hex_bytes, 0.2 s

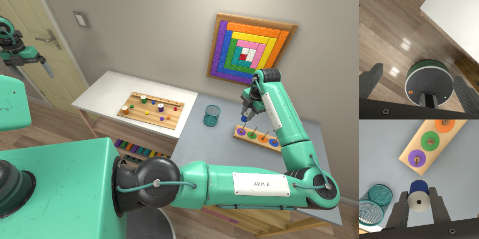R 321 574 499, -1 100 1, 41 1 -91, 30. L -625 457 614, 0 100 0, 98 0 17, 110. Base. Camera 753, 2 77 63, 100 -2 0

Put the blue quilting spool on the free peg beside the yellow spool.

9DC98C7ED800800800C24800800800800800800000800800800
